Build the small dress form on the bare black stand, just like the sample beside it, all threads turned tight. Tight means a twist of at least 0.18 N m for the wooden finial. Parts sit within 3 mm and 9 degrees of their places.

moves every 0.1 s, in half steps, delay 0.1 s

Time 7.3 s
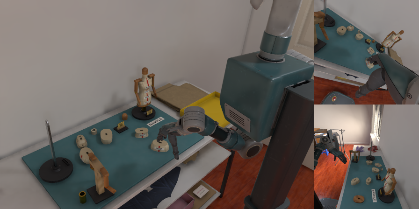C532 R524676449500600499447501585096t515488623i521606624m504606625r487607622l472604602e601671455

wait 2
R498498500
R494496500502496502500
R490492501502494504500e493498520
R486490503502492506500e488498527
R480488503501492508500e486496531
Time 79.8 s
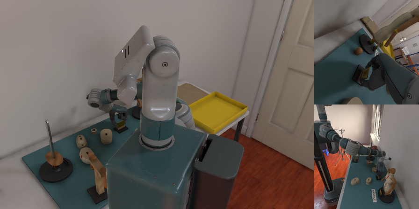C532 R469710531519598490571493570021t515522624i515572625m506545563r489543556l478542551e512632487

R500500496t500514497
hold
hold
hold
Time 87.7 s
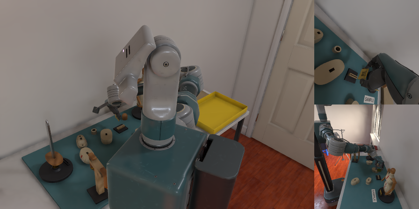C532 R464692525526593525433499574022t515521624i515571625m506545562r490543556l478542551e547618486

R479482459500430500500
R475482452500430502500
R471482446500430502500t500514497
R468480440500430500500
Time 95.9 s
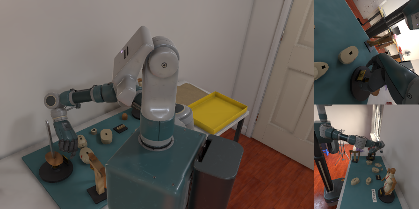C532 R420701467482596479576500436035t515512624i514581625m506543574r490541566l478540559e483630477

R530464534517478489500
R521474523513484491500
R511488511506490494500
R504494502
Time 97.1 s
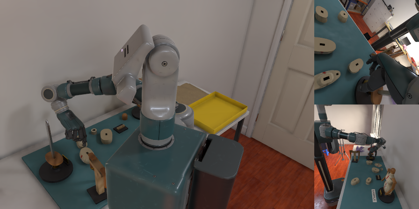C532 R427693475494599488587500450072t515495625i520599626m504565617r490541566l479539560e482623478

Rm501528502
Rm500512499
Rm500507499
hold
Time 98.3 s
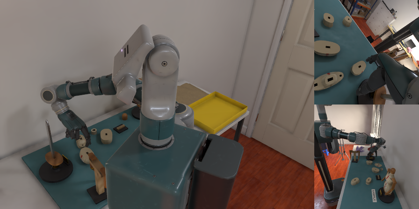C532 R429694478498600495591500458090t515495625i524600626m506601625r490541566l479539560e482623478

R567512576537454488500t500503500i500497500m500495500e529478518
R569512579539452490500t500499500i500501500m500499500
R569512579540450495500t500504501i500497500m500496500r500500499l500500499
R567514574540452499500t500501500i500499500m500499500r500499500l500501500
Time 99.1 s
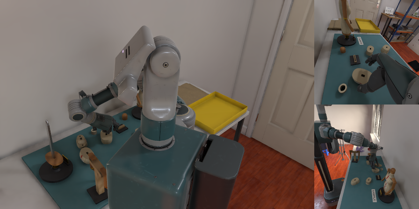C532 R454702509493590542598499518073t515504625i524592626m506591625r490540565l479539558e501618486

R502520498t500496499i500501500m500502500r500500502l500500501
hold
hold
hold
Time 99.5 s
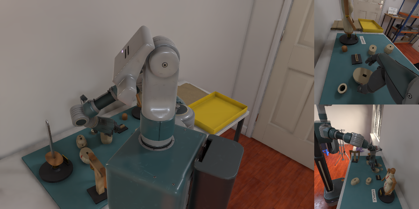C532 R454705509492590543598499520078t515500624i524593626m506593625r490540566l478539560e500620486

hold
R500518498t500506500i500496500m500495500
R500536498502500502500
R502540498t500506500m500495500
R502528498t500505500i500496500m500495500
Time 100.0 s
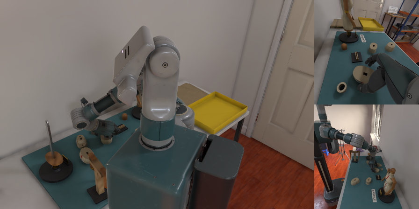C532 R454710509491589544598500520070t515505624i524590626m506589625r490540566l478539560e499622485

R500514496t500505500m500495500
Rt500505500i500496500m500495500
Rt500505500i500496500m500495500
Rt500505500i500496500m500495500
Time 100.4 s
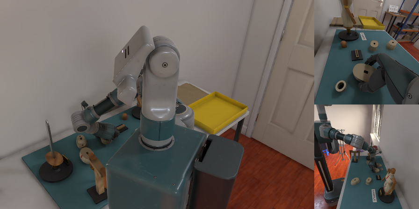C532 R454713509491589544598500520058t515511624i524585626m506583625r490540566l478539560e498624485

R502498498t500504500i500496500m500495500
Rt500499500i500495500m500499500
Rt500499500
Ri500495500m500501500
Rt500505500i500499500m500497500r500500499
Rt501511499i500497499m500495499r500500497l501500498
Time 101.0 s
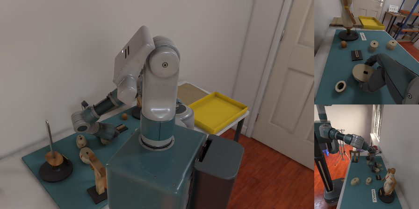C532 R454713509491589544598500520054t515511624i524580626m506581626r490540566l478539560e498624485

Rt501517498i499495499m500492498
Ri499494499r500500497l501501497
R502492498t501515498i499492499m500492498r500500497
R500484496500502500500l501500498e494488500
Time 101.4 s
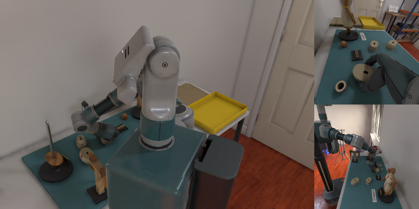C532 R454713509491589544598500520051t515514624i523580625m506579625r490540563l479540557e499624485

R497468490500514500500r500500497l500500498e492486499
R489450481500528500500r500500497l500500498e486488497
R480422469500548500500e474484492
R471398454500562500500r500501497l500501498e461474488
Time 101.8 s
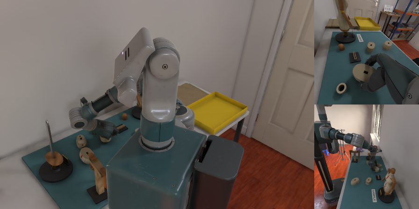C532 R453705507498590544600500506051t515513624i523579625m506579625r491540560l479540554e496620484

R465392444500570500500e445452481
R466392442500572500500
R464392442500574500500r499501498l500501498
R465398444500574500500e452436471
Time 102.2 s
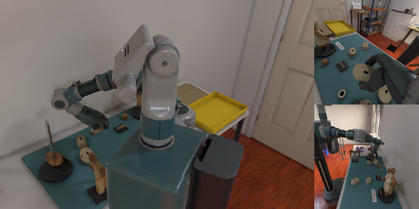C532 R447685497517589542593500463051t515513624i523579625m506579625r491541558l479541553e488613482

R461398447500574500500e448418463
R459400447500574500500t500515498r500502499e454424461
R459410447500572500500e466440464
R459418449500572500500e478460475
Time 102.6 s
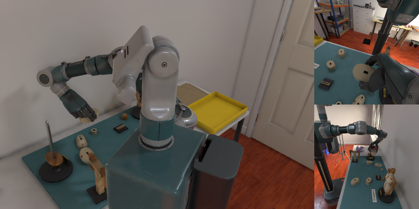C532 R439662484538589524555499417051t515513624i523579625m506579625r490542556l478542551e478595473

R455428449500574500500e491488489
R451438447500574500500e504508504
R447450445500572500500e513522513
R444458442500572502500e517526519
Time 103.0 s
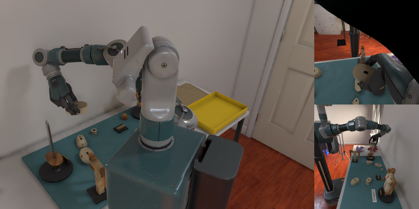C532 R428647473546589502506499400051t515513624i523579625m506579625r490543556l478542551e478594473

R438470440500574502500e523524519
R438476440500574502500e525520522
R443490446498568500500e527522520
R455502455498558502500e529528522
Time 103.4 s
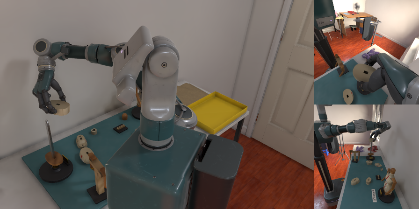C532 R415641460541589479455499411051t515513624i523579625m506579625r490543556l478542551e483598477

R470516470500544502500e529532520
R485520483502530502500e523532517
R497516492
R500506496500504502500
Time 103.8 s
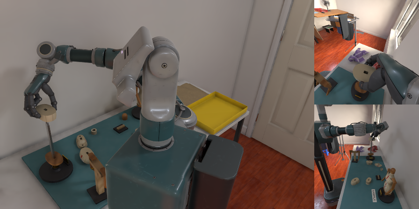C532 R409643455534589469433499426051t515513624i523579625m506579625r490543556l478542551e488602480

hold
hold
hold
R500504494502500498500
R500508494502502498500
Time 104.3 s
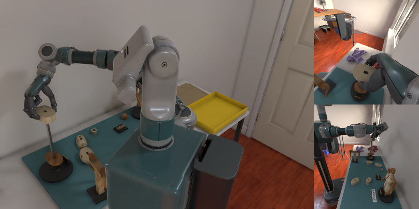C532 R409644455532589468431499427051t515513624i523579625m506579625r490543556l478542551e488603481

R500508494
R500506496502500500500
R500506496t502515499
R500508496
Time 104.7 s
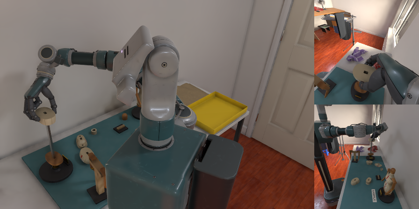C532 R409646455533589469431500428051t515513624i523579625m506579625r490543556l478542551e488604481

R502508498
R502508498
R502506496
hold
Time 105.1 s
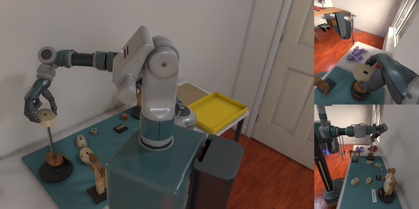C532 R409648455533589469431500428051t515513625i523579625m506579625r490543556l478542551e488605481

hold
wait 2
R500504498
R500512498500498498500
R500524496
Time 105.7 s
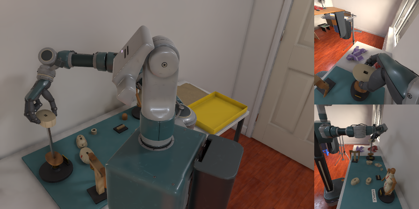C532 R409649455533589469431500427051t515513625i523579625m506579625r490543556l478542551e488606481

R500534496500498500500
R502552496
R502570498e492530499
R500588498t500516498i500493500e492532496
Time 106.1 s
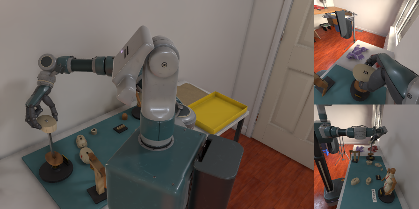C532 R409658455534589469432501427051t515513625i523579625m506579625r490543556l478542551e487610481

R500596496
R502598496
R502594496
R502584496
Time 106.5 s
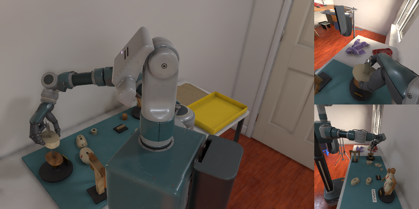C532 R409676455534589469432501427051t515513625i524579626m506579625r490543556l478542551e485617480

R500570496e485534489
R500548498e489522489
R500530498e491516491
R502514496
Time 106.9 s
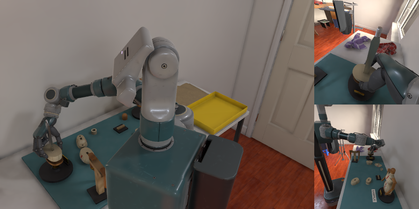C532 R409692455534589469432501427051t515513625i524579626m506579625r490543556l478542551e483625478

hold
hold
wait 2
Rt501508499i500497499m500496499
Rt500499500i500499500m500499500
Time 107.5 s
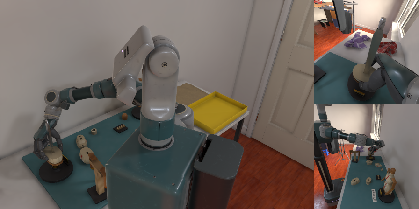C532 R409693455534589469432501427051t515513625i524579626m506579625r490543556l478542551e483625478

Ri500501500m500501500
Rt500499500i500502500m500502500
Rt500499500i500503500m500503500
Rt500498500i500503500m500503500
Rt500492500i500508500m500508500r500498504l500499503
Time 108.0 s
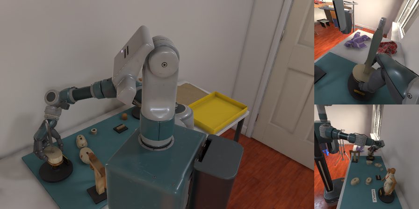C532 R409693454534589469432501427057t515510625i524582626m506582625r490543556l478542551e483625478

Rt500491500i500510500m500510500
Rr500498507l501498506
Rr500500504
Rr500500503l500500503
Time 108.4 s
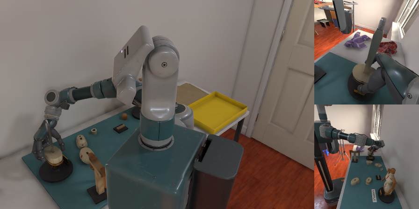C532 R409693454534589469432501427075t515502625i524592626m506592625r490541561l479540556e483625478

Rr500500502l500500502
R502488500500506500500r500500502l500500502
R502468504500518500500r500500502
R505444514500534502500r500500502
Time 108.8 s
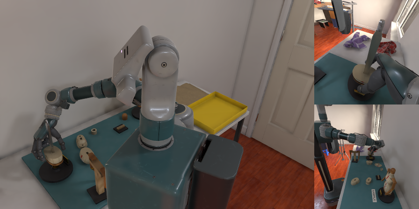C532 R409691455532589467428501431076t515501625i524592626m506592625r490541564l478539559e485624480

R506426526500552502500e576454535
R514422535500564500500r500499501
R524428540500568500500
R542444541500568500500
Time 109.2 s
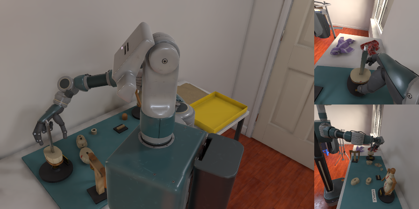C532 R410677461519589458408501461076t515501625i524592626m506592625r490541566l478539559e499616485

R561458542500570500500
R586476541500570500500
R608492539500568500500
R620508534500564500500
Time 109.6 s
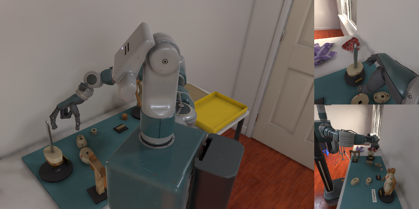C532 R427670472493589455401500516076t515501625i524592626m506592625r490540566l478539559e535610489

R626518530500560500500e657538460
R628526530500558500500e652550441
R628532530500556500500e643554427
R626534528500554500500e630546416
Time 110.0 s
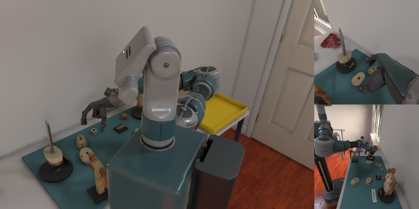C532 R450674478476589461414500552076t515501625i524592626m506592625r490540566l478539559e560616481

R625536526500554500500e620544403
R626538528500556498500e607540395
R624540530500556498500e593542388
R624542530500556498500e577538385
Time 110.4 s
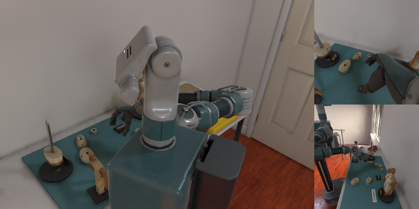C532 R479683485462589475446500584076t515501625i524592626m506592625r490540566l478539559e590628455

R622544528500556500500e564536382
R621548526500556500500e549516395
R617552527500556498500e537490420
R607554527500554498500e526484442
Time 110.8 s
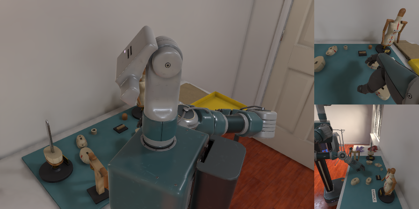C532 R504692492455589492484500599076t515501625i524592626m506592625r490540566l478539559e602632433

R591554522500550498500e515498457
R565550516500542500500e506510474
R536542508500528500500e498512494
R514528503500516498500e496510504
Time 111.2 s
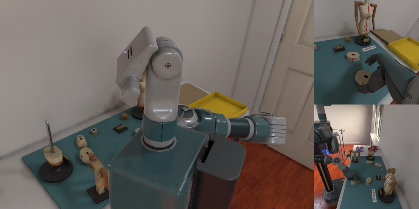C532 R519702496455589505512500599076t515501625i524592626m506592625r490540566l478539559e604632427

R502512500e498504506
Re500498506
hold
hold
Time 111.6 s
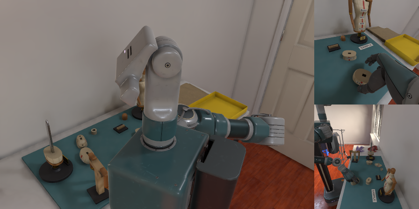C532 R520704496456589507516500599076t515501625i524592626m506592625r490540566l478539559e603633427

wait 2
R496500500
hold
R496502502
hold
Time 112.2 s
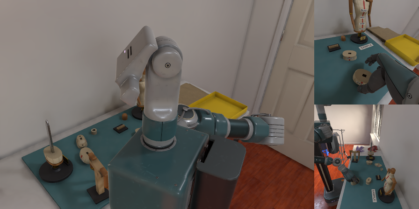C532 R520705497456589507516500599076t515501625i524592626m506592625r490540566l478539559e603634428

hold
hold
R496520498t500504500i500496500m500495500e495506510
R496538498502502500500e493510516
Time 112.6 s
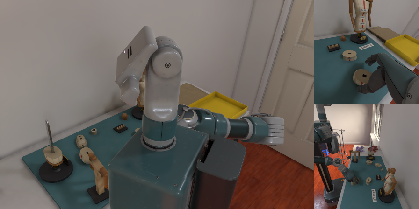C532 R520705497456589507516500599076t515501625i524592626m506592625r490540566l478539559e603634428

R496538498t500504500i500496500m500495500e493508518
R496528498t500504500i500496500m500495500e495504514
R496514498t500504500i500496500m500495500e495502510
Rt500504500i500495500m500495500e498502504
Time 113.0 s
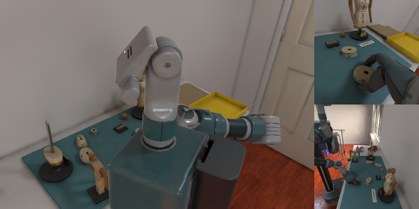C532 R519712496456589508517500599065t515506625i524587626m506585625r490540566l478539559e602635430

Rt500504500i500495500m500495500
Rt500504500i500495500m500495500
Rt500504500i500495500m500495500
Rt500504500i500495500m500495500
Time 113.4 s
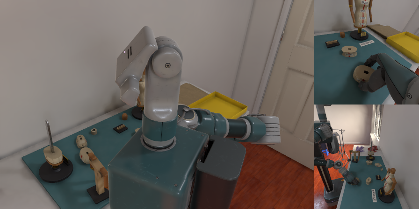C532 R519712496456589508517500599054t515511625i524581626m506579625r490540566l478539559e602636431

Rt500504500i500495500m500499500
Rt500499500i500495500m500501500
Ri500494500
Rt500505499i499498499m500496499
